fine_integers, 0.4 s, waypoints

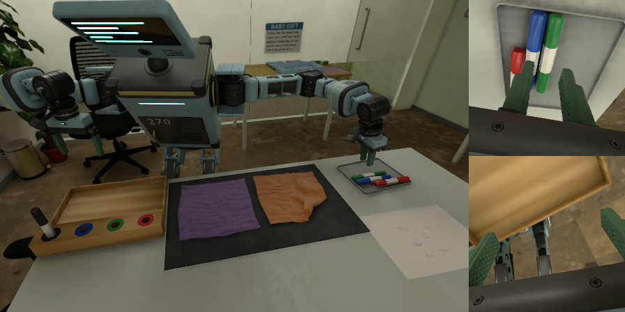R 381 -205 960, 0 -1 -100, -1 -100 1, 110. L 223 755 851, -6 20 -98, -97 -25 1, 29. Base. Camera 976 331 1351, -83 -7 -55, -8 100 -2
38067,-20502,96000,31304,-137,50,11000,22304,75525,85103,-23726,18440,2578,2852,0,0,0

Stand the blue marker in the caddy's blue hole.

38023,-20516,96022,31415,0,16,11000,21541,77674,83503,-23618,18418,2701,2852,11,58,2
